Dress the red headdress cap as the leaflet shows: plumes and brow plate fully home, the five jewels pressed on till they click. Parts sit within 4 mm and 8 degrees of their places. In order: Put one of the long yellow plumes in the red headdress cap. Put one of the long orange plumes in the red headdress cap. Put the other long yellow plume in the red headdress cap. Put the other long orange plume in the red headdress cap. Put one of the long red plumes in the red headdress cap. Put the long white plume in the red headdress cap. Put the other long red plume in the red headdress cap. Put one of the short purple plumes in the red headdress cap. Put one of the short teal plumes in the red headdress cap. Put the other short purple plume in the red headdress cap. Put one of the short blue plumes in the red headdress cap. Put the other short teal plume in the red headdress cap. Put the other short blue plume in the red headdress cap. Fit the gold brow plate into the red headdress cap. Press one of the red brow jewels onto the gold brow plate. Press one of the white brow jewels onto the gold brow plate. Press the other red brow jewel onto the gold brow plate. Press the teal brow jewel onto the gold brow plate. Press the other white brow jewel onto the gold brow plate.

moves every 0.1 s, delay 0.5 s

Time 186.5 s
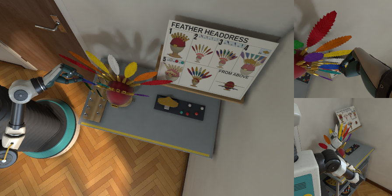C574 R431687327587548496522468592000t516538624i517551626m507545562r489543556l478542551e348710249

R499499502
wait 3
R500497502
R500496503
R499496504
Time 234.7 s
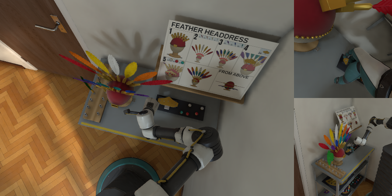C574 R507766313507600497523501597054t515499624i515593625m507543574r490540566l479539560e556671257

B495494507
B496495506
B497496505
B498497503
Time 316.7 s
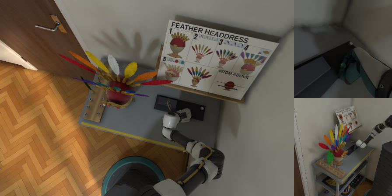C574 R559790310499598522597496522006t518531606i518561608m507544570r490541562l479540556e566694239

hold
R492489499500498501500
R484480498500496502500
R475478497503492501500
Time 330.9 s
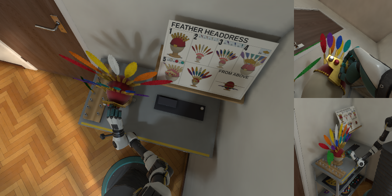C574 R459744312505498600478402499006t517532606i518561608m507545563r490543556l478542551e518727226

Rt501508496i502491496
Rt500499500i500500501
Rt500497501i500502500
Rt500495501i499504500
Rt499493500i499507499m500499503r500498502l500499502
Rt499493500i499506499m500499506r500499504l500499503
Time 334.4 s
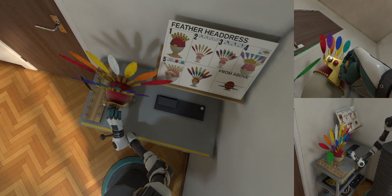C574 R458743311504497600478402498006t517531607i518560609m507544563r490541557l479541552e518727226

R501500508
R502500509
R502500511
R502500513
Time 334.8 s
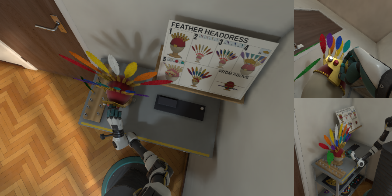C574 R459743312504497600479402498006t517532607i518560609m507545563r490542556l478542551e517727226

R502499514
R499500502
R499499502
hold
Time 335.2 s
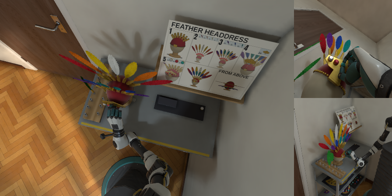C574 R459744312504497600479402498006t518532606i518561609m507545563r490542556l478542551e517727227

hold
R500499503
hold
R499499500500500500500
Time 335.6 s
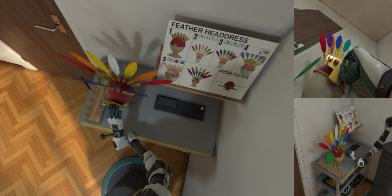C574 R459744312505497600479402498006t518532606i518561609m507545563r490542556l478542551e517727226

hold
hold
hold
R499499499
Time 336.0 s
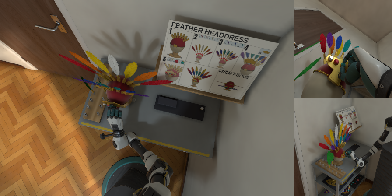C574 R459744312504497600479402498006t518532606i518561609m507545563r490542556l478542551e517727226

hold
hold
hold
hold
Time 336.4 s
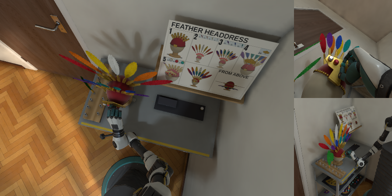C574 R459744312505498600479402499006t518532606i518561609m507545563r490542556l478542551e517727226

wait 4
Rt501510496i502488494
Rt500502499i500498499
Rt500498500i500502500
Rt500496501i500504500
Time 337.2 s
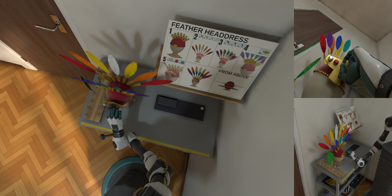C574 R459744312504498600479402499006t518532606i518561609m507545563r490542556l478542551e518727226

Rt500495500i500504499
Rt500497500
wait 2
R499499497t499495501i499504500m500499504r500500503l500499503
R499498491500500499500t499494501m500498507r500499504
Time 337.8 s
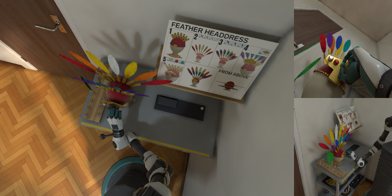C574 R459744312504498600479402499011t518529606i518565609m507545563r490542556l478542551e517727226

R502500486499501499500t499497500m500498507r500497504l501498506
R512503485498502500500t500500499i500500499m499500506r500499505l500499503
R524507486495504502500m499501504r500499505l500500503
R534509491491505505500t500501500m500501503r500500504l500500502
R540510496488506509500
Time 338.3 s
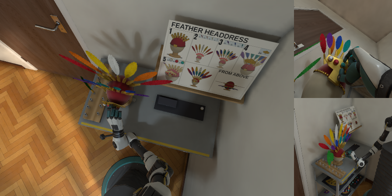C574 R459744309505498600478402499018t517523607i517569608m507543568r490542559l478541553e518727225

R541511501486507511500r500500502
R539511503486507511500r500500501l501500501
R538511505487506512500
R537511506487506513500
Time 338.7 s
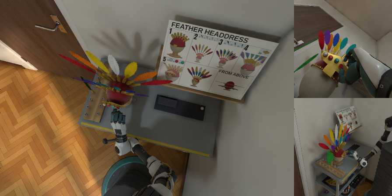C574 R471748305510509599484402511017t517524606i517569608m506544574r490540565l478540558e525727218

R536510507487507513500l500499501
R535510506488507513500
R536510507488507513500
R535510508488507513500
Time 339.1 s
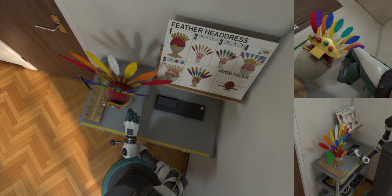C574 R489754306515531594503405531017t517525607i517569607m506544574r490540566l479540559e535724214

R535510508488507514500
R535510507488507514500
R535510507488508513500
R534510507489509512500
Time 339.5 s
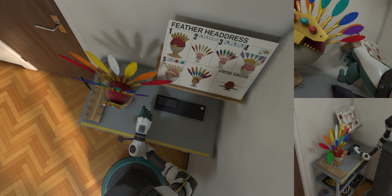C574 R503759309516549586522414546017t517525607i517569607m506544574r490540566l479539559e544719214

R534510507489509512500
R534509506489509512500
R534508506489510512500
R535508506489512511500
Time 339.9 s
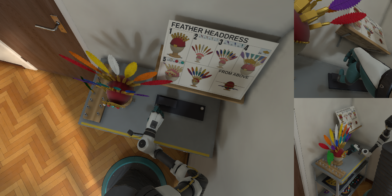C574 R519765312512567573544430557017t517525607i517569607m506544574r490540566l478539559e555712217

R535508506489512510500
R534507505489513509500
R534506504489514509500
R534506504489514508500
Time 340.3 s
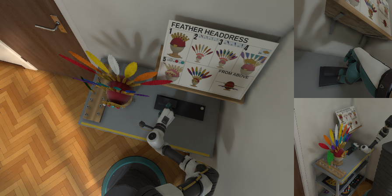C574 R534770314507580560563450559017t517525607i517569607m506544574r490540566l478539559e564703224

R533505503490515507500
R532504503490516506500
R532503502491517505500
R532502502492517505500
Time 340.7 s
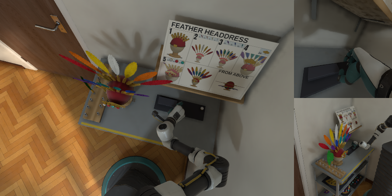C574 R549775316504589545580470552017t517525607i517569607m506544574r490540566l478539559e570691235

R533501501493517505500
R533500501494517505500
R533500501495518505500
R535501501497517504500
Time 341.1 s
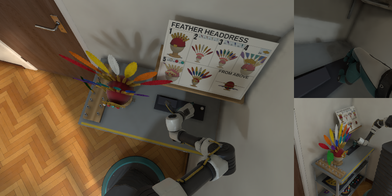C574 R564778317503595531592485535017t517525607i517569607m506544574r490540566l478539559e571679246

R535503502499513502500
R530506501500509500500
R519510500500504499500
R509510498500501498500
